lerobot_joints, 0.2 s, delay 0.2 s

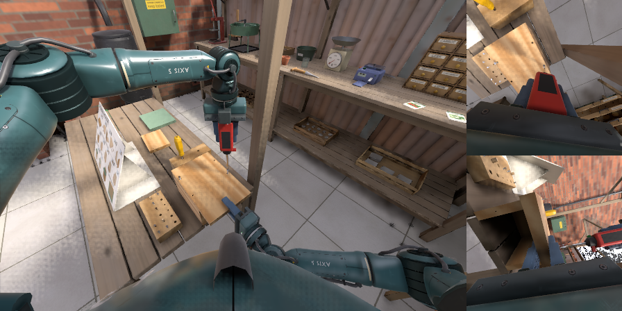R joints 29 33 -89 102 -79 -43 26, 404 24 129, 78 63 0, 0 0 100, 18. L joints 103 10 -103 70 -74 85 -123, 527 22 310, 0 0 -100, 0 -100 0, 42. Torso joints 481. Base. Head 0 44. Camera 111 0 633, 72 0 -69, 0 -100 0
{"right_j1.pos": 28.6, "right_j2.pos": 32.9, "right_j3.pos": -89.4, "right_j4.pos": 102.1, "right_j5.pos": -79.3, "right_j6.pos": -43.1, "right_j7.pos": 26.5, "right_grip.pos": 16, "left_j1.pos": 102.8, "left_j2.pos": 10.3, "left_j3.pos": -102.8, "left_j4.pos": 70.1, "left_j5.pos": -74.1, "left_j6.pos": 84.6, "left_j7.pos": -122.6, "left_grip.pos": 38, "t1.pos": 481.1, "forward.pos": 0.0, "left.pos": 0.0, "turn_left.pos": 0.0, "pan.pos": 0.0, "tilt.pos": 44.0}

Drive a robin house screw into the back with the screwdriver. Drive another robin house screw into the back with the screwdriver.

{"right_j1.pos": 28.7, "right_j2.pos": 33.0, "right_j3.pos": -89.3, "right_j4.pos": 102.3, "right_j5.pos": -78.4, "right_j6.pos": -42.7, "right_j7.pos": 25.8, "right_grip.pos": 0, "left_j1.pos": 101.6, "left_j2.pos": 10.2, "left_j3.pos": -103.3, "left_j4.pos": 70.0, "left_j5.pos": -74.8, "left_j6.pos": 83.6, "left_j7.pos": -122.7, "left_grip.pos": 29, "t1.pos": 480.9, "forward.pos": 0.0, "left.pos": 0.0, "turn_left.pos": 0.0, "pan.pos": 0.0, "tilt.pos": 44.0}
